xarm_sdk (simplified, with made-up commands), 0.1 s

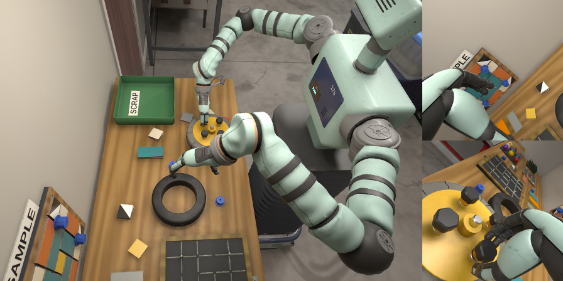R 424 -124 1009, -1 -2 -100, 9 100 -2, 32, tips 13 17 105, 20 62 105, 6 62 106. L 487 277 1311, 0 0 -100, -100 0 0, 81, tips 13 10 103, 20 -89 104, 5 -89 105. Base. Camera 523 581 1898, -11 -55 -83, -99 7 9
right.set_servo_cartesian([424.2, -123.9, 1008.9, -178.9, -0.3, 174.8])
right.set_gripper_position(343)
right.move_thumb(12.8, 16.8, 104.6)
right.move_index(20.3, 62.0, 105.1)
right.move_middle(5.6, 61.9, 105.7)
left.set_servo_cartesian([487.0, 277.1, 1310.9, 179.8, -0.1, -90.0])
left.set_gripper_position(850)
left.move_thumb(12.7, 10.4, 103.3)
left.move_index(19.9, -88.9, 104.3)
left.move_middle(5.4, -89.5, 105.3)
base.move(0.0, 0.0, 0.0)

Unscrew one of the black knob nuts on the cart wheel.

right.set_servo_cartesian([422.7, -122.6, 1009.1, -179.5, -0.3, 150.9])
right.set_gripper_position(339)
right.move_thumb(12.2, 16.6, 104.6)
right.move_middle(5.6, 61.8, 105.7)
left.set_servo_cartesian([487.2, 277.4, 1310.6, 179.8, -0.1, -90.0])
base.move(-0.1, 0.0, 0.0)
